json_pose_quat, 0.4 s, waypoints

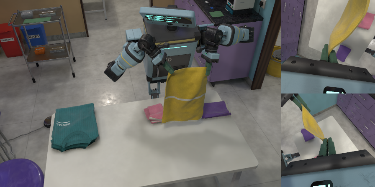R 507 -110 1305, 34 59 -73, 92 -35 15, 4. L 504 94 1259, 29 -17 -94, -96 -12 -27, 3. Base. Camera 1656 -416 2172, -75 9 -65, 15 99 -5
{"right": {"position": [0.507, -0.110, 1.305], "rotation": [0.150, -0.751, -0.548, -0.337], "gripper": 0.004}, "left": {"position": [0.504, 0.094, 1.259], "rotation": [0.036, -0.729, 0.663, -0.165], "gripper": 0.003}, "base": [0.000, 0.000, 0.000]}

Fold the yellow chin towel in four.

{"right": {"position": [0.481, -0.103, 1.276], "rotation": [0.168, -0.695, -0.627, -0.309], "gripper": 0.000}, "left": {"position": [0.478, 0.109, 1.272], "rotation": [0.091, -0.704, 0.698, -0.094]}}
